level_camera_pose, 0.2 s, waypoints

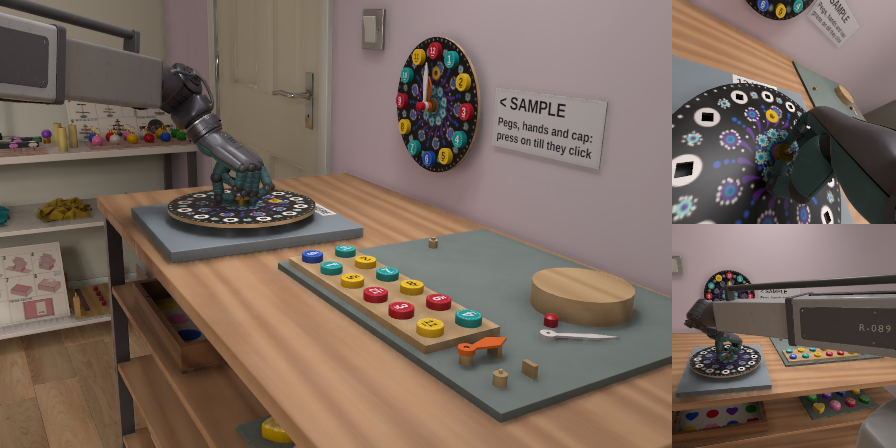R -159 309 1186, -1 100 -1, 97 0 -23, 8, tips 18 27 104, 18 67 105, 7 33 70, -7 29 65, -17 31 57. Base. Camera 350, 1 27 96, 100 -2 0
R460577546499600499597500477008t500500500i500500500m500500500r500500500l500500500 B500500500

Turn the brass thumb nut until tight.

R460578546500600499597500522012t499497500i500503500m500500501
